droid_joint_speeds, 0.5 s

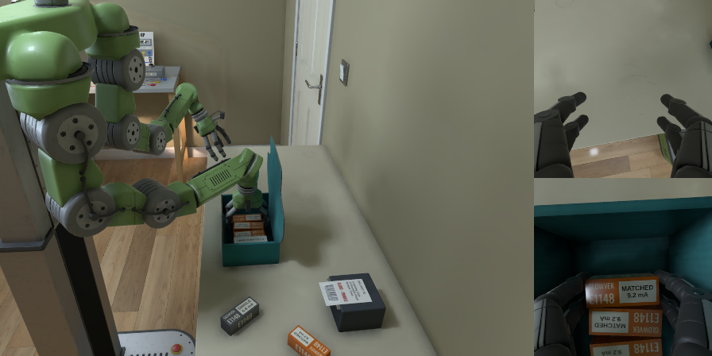R joints -41 -3 56 41 42 -102 73, 424 167 830, 0 24 -97, 100 0 0, 89, tips 19 -54 147, 18 51 146, -18 52 147, -18 -53 146. L joints 70 -18 64 59 72 -122 59, 341 552 905, 49 -9 -86, -17 -99 0, 104, tips 18 61 147, 18 -60 147, -18 -60 146, -18 60 147. Torso joints 739. Base. Camera 379 -878 1604, 9 86 -50, 100 -9 2

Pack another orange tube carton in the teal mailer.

[0.01, -0.03, 0.01, 0.02, 0.00, 0.00, -0.01, 0.41, 0.000, -0.007, 0.000, 0.000, 0.011, 0.002, 0.000, 0.011, 0.002, 0.000, -0.010, 0.002, 0.00, 0.00, 0.00, 0.00, 0.00, 0.00, 0.00, 0.17, 0.000, 0.000, 0.000, 0.000, 0.000, 0.000, 0.000, 0.000, 0.000, 0.000, 0.000, 0.000, 0.000, 0.000, 0.000, 0.000]
